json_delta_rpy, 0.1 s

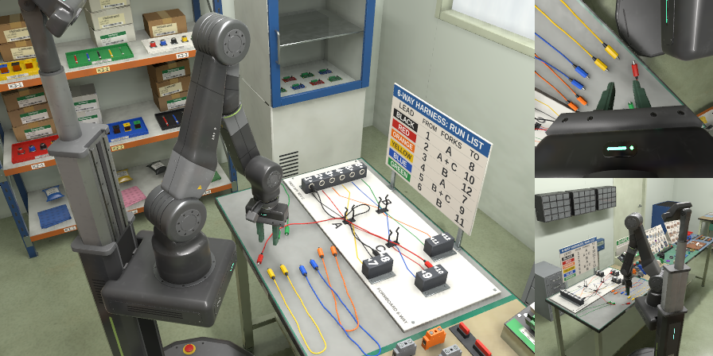R 256 154 91, 0 0 -100, -99 14 -1, 32. Base. Camera 517 -916 1054, -19 80 -56, 98 21 -4

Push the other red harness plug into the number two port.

{"arm": {"position": {"x": -6.7, "y": -0.2, "z": -7.0}}}
